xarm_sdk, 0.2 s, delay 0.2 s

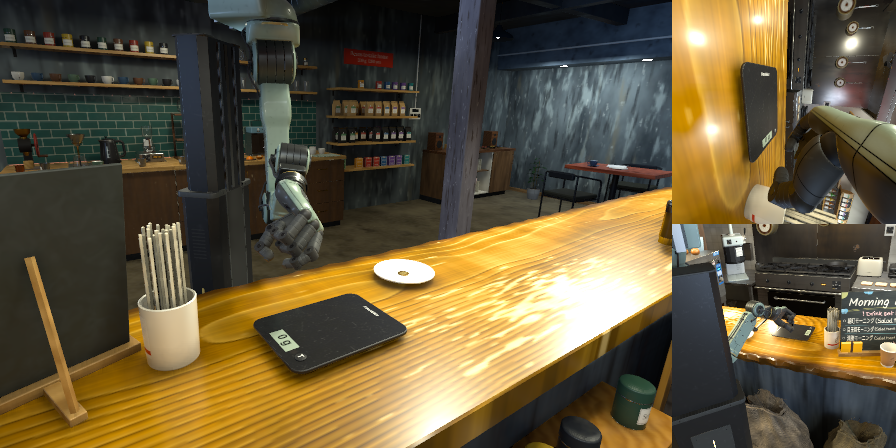R 257 -505 102, -37 -69 -63, 88 -47 0, 17, tips 22 31 129, 23 82 130, 8 52 90, -13 48 79. Camera 502 -1134 373, -20 94 -28, 98 21 2
arm.set_servo_cartesian([257.2, -505.2, 101.9, -179.7, 51.3, 61.9])
arm.set_gripper_position(123)
arm.move_thumb(22.4, 31.2, 128.9)
arm.move_index(23.0, 81.6, 130.0)
arm.move_middle(7.9, 52.3, 89.8)
arm.move_ring(-13.4, 48.3, 79.4)

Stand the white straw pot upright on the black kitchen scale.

arm.set_servo_cartesian([217.0, -557.5, 93.8, -179.9, 51.9, 61.8])
arm.set_gripper_position(121)
arm.move_thumb(22.4, 31.1, 128.9)
arm.move_index(22.5, 81.6, 130.2)
arm.move_middle(7.9, 52.3, 90.1)
arm.move_ring(-14.2, 48.3, 79.6)
